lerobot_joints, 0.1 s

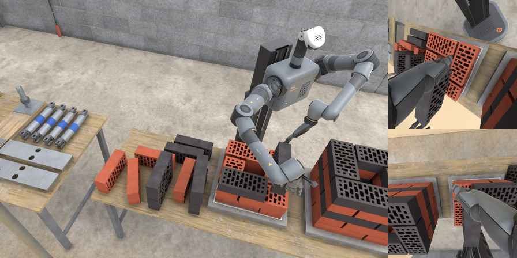R joints 57 89 -61 67 -49 96 -98, 537 -378 446, -3 94 -34, -7 -34 -94, 29, tips 58 103 74, 33 143 96, 6 153 101, -23 150 89. L joints 129 24 -107 97 -51 41 94, 389 -183 395, 66 -10 -75, 72 38 58, 28, tips 58 -103 74, 33 -143 97, 6 -153 102, -22 -144 97. Torso joints 639. Base. Camera 828 -1209 1455, -57 40 -72, 54 84 5
{"right_j1.pos": 56.5, "right_j2.pos": 89.1, "right_j3.pos": -60.6, "right_j4.pos": 66.6, "right_j5.pos": -49.1, "right_j6.pos": 95.6, "right_j7.pos": -97.6, "right_grip.pos": 30, "right_thumb_x.pos": 58.1, "right_thumb_y.pos": 103.0, "right_thumb_z.pos": 73.6, "right_index_x.pos": 33.4, "right_index_y.pos": 143.1, "right_index_z.pos": 96.4, "right_middle_x.pos": 5.6, "right_middle_y.pos": 152.8, "right_middle_z.pos": 101.4, "right_ring_x.pos": -22.6, "right_ring_y.pos": 150.1, "right_ring_z.pos": 89.0, "left_j1.pos": 129.0, "left_j2.pos": 24.2, "left_j3.pos": -106.6, "left_j4.pos": 97.2, "left_j5.pos": -51.2, "left_j6.pos": 41.5, "left_j7.pos": 94.1, "left_grip.pos": 29, "left_thumb_x.pos": 58.0, "left_thumb_y.pos": -103.0, "left_thumb_z.pos": 73.9, "left_index_x.pos": 33.3, "left_index_y.pos": -142.5, "left_index_z.pos": 96.6, "left_middle_x.pos": 5.6, "left_middle_y.pos": -152.6, "left_middle_z.pos": 101.5, "left_ring_x.pos": -21.9, "left_ring_y.pos": -144.3, "left_ring_z.pos": 96.9, "t1.pos": 638.5, "forward.pos": 0.0, "left.pos": 0.0, "turn_left.pos": 0.0}

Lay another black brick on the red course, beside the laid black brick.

{"right_j1.pos": 54.6, "right_j2.pos": 90.4, "right_j3.pos": -60.7, "right_j4.pos": 69.8, "right_j5.pos": -44.9, "right_j6.pos": 95.2, "right_j7.pos": -91.3, "right_grip.pos": 30, "right_thumb_x.pos": 58.2, "right_thumb_y.pos": 102.9, "right_thumb_z.pos": 73.6, "right_index_x.pos": 33.3, "right_index_y.pos": 143.1, "right_index_z.pos": 96.5, "right_middle_x.pos": 5.6, "right_middle_y.pos": 153.3, "right_middle_z.pos": 100.6, "right_ring_x.pos": -19.0, "right_ring_y.pos": 116.9, "right_ring_z.pos": 117.6, "left_j1.pos": 125.3, "left_j2.pos": 24.8, "left_j3.pos": -102.9, "left_j4.pos": 95.7, "left_j5.pos": -59.4, "left_j6.pos": 41.9, "left_j7.pos": 105.8, "left_grip.pos": 30, "left_thumb_x.pos": 58.0, "left_thumb_y.pos": -102.9, "left_thumb_z.pos": 74.0, "left_index_x.pos": 33.2, "left_index_y.pos": -142.0, "left_index_z.pos": 96.8, "left_middle_x.pos": 5.6, "left_middle_y.pos": -152.6, "left_middle_z.pos": 101.5, "left_ring_x.pos": -19.9, "left_ring_y.pos": -125.6, "left_ring_z.pos": 113.3, "t1.pos": 637.7, "forward.pos": 0.0, "left.pos": 0.0, "turn_left.pos": 0.0}
